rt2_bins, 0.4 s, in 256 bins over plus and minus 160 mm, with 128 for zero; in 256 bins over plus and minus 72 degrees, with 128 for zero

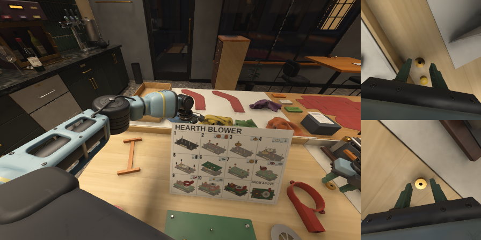R 605 -495 28, 0 0 -100, -34 -94 0, 44. L 623 143 49, -11 -22 -97, -91 41 1, 44. Base. Camera 184 30 559, 71 27 -65, 36 -93 0

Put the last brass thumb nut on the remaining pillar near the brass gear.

0 128 128 119 128 128 129 251 129 127 120 128 128 152 153 128 128 128
